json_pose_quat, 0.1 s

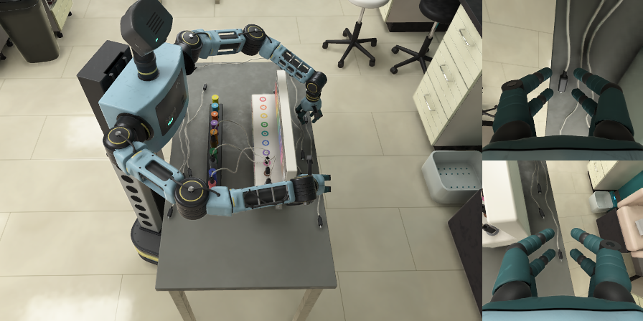R 638 -49 233, 13 65 -75, 95 13 28, 23, tips 18 -19 131, 19 20 131, -19 20 131, -19 -20 131. L 532 402 33, -2 4 -100, -88 -47 0, 30, tips 18 23 131, 19 -23 131, -19 -23 131, -19 23 131. Base. Camera 626 -765 1306, -19 55 -82, 95 33 0
{"right": {"position": [0.638, -0.049, 0.233], "rotation": [0.159, -0.580, -0.734, -0.316], "gripper": 0.023, "thumb": [0.018, -0.019, 0.131], "index": [0.019, 0.020, 0.131], "middle": [-0.019, 0.020, 0.131], "ring": [-0.019, -0.020, 0.131]}, "left": {"position": [0.532, 0.402, 0.033], "rotation": [0.009, -0.858, 0.513, 0.020], "gripper": 0.030, "thumb": [0.018, 0.023, 0.131], "index": [0.019, -0.023, 0.131], "middle": [-0.019, -0.023, 0.131], "ring": [-0.019, 0.023, 0.131]}, "base": [0.000, 0.000, 0.000]}

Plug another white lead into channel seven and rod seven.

{"right": {"position": [0.637, -0.049, 0.233], "gripper": 0.022, "thumb": [0.018, -0.020, 0.131]}, "left": {"position": [0.537, 0.396, 0.014], "rotation": [0.010, -0.855, 0.518, 0.019], "middle": [-0.019, -0.022, 0.131]}}
